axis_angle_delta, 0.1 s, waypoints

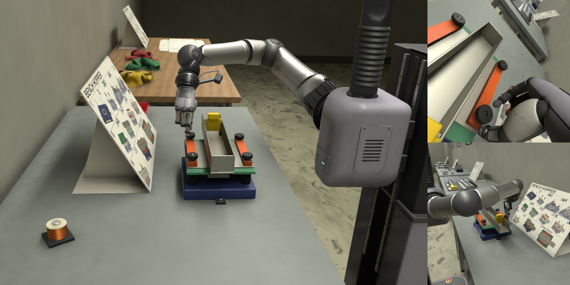R 439 -176 124, 0 -2 -100, 18 98 -2, 19, tips 12 17 104, 13 61 106, 5 36 59, -8 34 52. Base. Camera 480 878 522, -10 -92 -38, -100 9 4

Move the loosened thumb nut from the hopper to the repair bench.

position: 0.0 0.2 0.2; rotation: 0.04 -0.01 -1.00 24.0; gripper: 2.0; thumb: 0.0 -0.1 0.0; index: 0.0 0.0 0.0; middle: 0.0 0.0 0.3; ring: 0.0 -0.1 0.3
base: 0.0 0.0 0.0
